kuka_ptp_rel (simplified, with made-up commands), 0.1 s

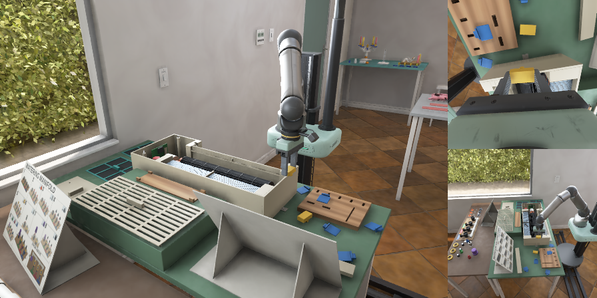R joints -16 35 11 91 -7 55 -55, 556 224 159, 0 0 -100, 100 -10 0, 48. Torso joints 498. Base. Camera 1524 642 688, -74 -54 -40, -58 82 -2

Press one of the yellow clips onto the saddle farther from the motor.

PTP_REL {A1 1.37, A2 0.10, A3 0.24, A4 0.29, A5 -0.21, A6 -0.31, A7 -2.45}
GRIP(37.9)
